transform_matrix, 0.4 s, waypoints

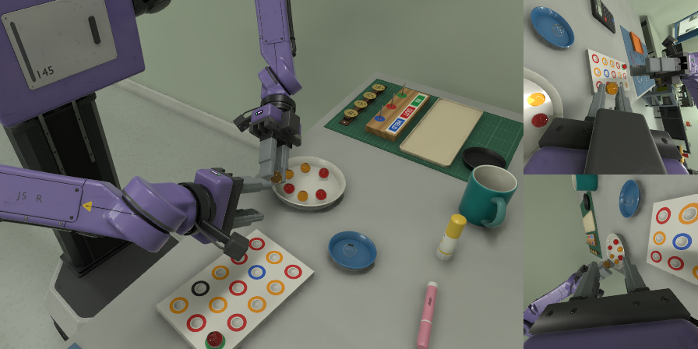R 625 13 148, 6 88 -48, 10 -48 -87, 43. L 579 106 114, 54 -73 -42, -34 -65 68, 21. Camera 954 -339 612, -51 56 -65, 74 67 0
right matrix: 0.994 0.096 0.056 0.625 -0.003 -0.482 0.876 0.013 0.111 -0.871 -0.479 0.148; gripper: 0.043
left matrix: 0.769 -0.341 0.542 0.579 0.222 -0.651 -0.726 0.106 0.600 0.678 -0.425 0.114; gripper: 0.021

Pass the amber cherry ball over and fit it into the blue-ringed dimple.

right matrix: 1.000 0.009 0.010 0.611 -0.004 -0.470 0.883 0.040 0.013 -0.883 -0.470 0.146
left matrix: 0.488 -0.713 0.503 0.576 -0.107 -0.621 -0.777 0.077 0.866 0.325 -0.379 0.123; gripper: 0.000
